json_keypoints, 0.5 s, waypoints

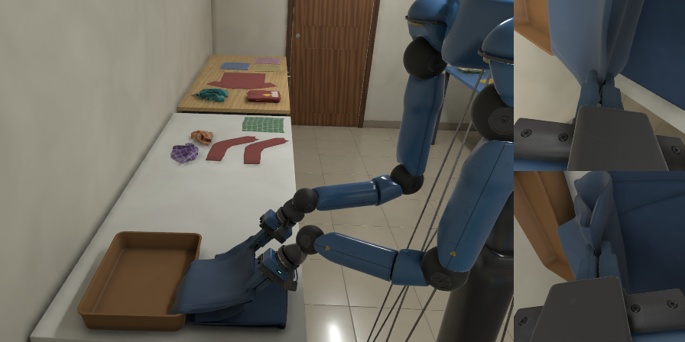R 525 -154 128, 67 0 -75, -75 2 -67, 6. L 529 41 128, 67 0 -74, -74 2 -67, 7. Base. Camera 514 950 950, 1 -89 -45, -100 -2 2
{"right": {"points": [445.2, -153.4, 217.0, 535.0, -153.9, 136.3, 515.4, -153.4, 118.7]}, "left": {"points": [448.7, 41.3, 217.3, 518.9, 41.6, 118.9, 539.2, 41.0, 137.3]}, "base": [0.0, 0.0, 0.000]}

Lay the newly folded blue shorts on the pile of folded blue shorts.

{"right": {"points": [379.4, -154.0, 173.4, 478.8, -154.4, 105.0, 462.3, -154.0, 85.6]}, "left": {"points": [383.0, 41.8, 173.0, 465.8, 41.9, 85.0, 483.4, 41.5, 105.8]}}
